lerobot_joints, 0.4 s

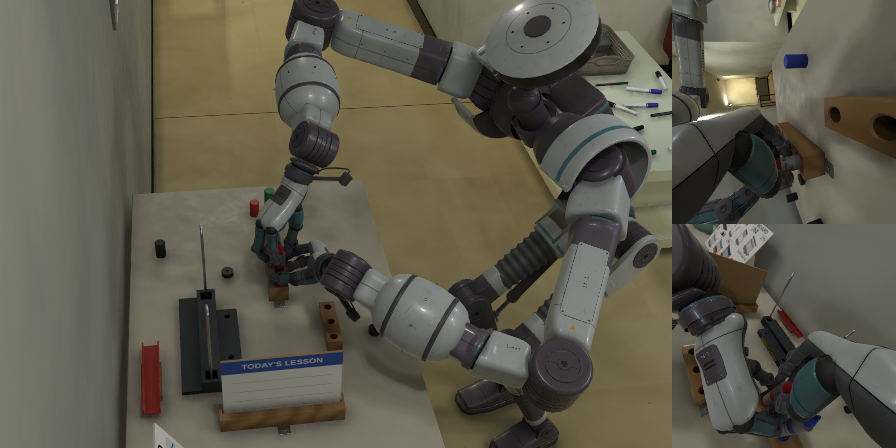R joints 144 36 -106 111 -111 60 -115, 757 1 120, 0 1 -100, 94 33 0, 16, tips 21 39 153, 34 75 155, 9 77 154. L joints 95 46 -61 107 109 -46 -110, 760 4 71, 65 -55 -53, 64 76 0, 16, tips 21 -41 152, 33 -78 154, 9 -76 155. Torso joints 287. Base. Camera 1307 1384 1384, -35 -70 -62, -91 41 4
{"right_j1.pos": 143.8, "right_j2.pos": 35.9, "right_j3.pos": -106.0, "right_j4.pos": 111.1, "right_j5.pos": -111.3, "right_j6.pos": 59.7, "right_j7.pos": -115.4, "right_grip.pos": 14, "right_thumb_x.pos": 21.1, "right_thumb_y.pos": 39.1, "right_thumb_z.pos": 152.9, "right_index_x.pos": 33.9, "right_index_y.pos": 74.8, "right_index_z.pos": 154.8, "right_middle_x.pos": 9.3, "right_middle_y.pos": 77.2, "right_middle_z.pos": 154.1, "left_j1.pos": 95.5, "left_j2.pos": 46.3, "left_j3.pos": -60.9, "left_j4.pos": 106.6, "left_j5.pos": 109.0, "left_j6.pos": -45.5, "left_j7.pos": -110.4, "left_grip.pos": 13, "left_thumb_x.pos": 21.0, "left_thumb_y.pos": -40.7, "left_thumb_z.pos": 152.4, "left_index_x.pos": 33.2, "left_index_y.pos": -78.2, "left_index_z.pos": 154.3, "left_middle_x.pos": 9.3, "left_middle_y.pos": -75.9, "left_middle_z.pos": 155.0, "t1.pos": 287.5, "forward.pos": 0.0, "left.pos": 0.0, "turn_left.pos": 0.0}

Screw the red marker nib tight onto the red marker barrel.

{"right_j1.pos": 144.8, "right_j2.pos": 25.2, "right_j3.pos": -106.7, "right_j4.pos": 107.5, "right_j5.pos": -111.2, "right_j6.pos": 88.2, "right_j7.pos": -70.8, "right_grip.pos": 1, "right_thumb_x.pos": 23.0, "right_thumb_y.pos": 53.3, "right_thumb_z.pos": 148.8, "right_index_x.pos": 32.1, "right_index_y.pos": 66.5, "right_index_z.pos": 152.6, "right_middle_x.pos": 8.7, "right_middle_y.pos": 70.3, "right_middle_z.pos": 151.1, "left_j1.pos": 95.4, "left_j2.pos": 46.3, "left_j3.pos": -60.9, "left_j4.pos": 106.6, "left_j5.pos": 109.0, "left_j6.pos": -45.5, "left_j7.pos": -110.5, "left_grip.pos": 1, "left_thumb_x.pos": 23.6, "left_thumb_y.pos": -54.1, "left_thumb_z.pos": 148.5, "left_index_x.pos": 31.8, "left_index_y.pos": -68.4, "left_index_z.pos": 151.3, "left_middle_x.pos": 9.0, "left_middle_y.pos": -70.9, "left_middle_z.pos": 153.1, "t1.pos": 287.7, "forward.pos": -0.1, "left.pos": -0.1, "turn_left.pos": 0.0}
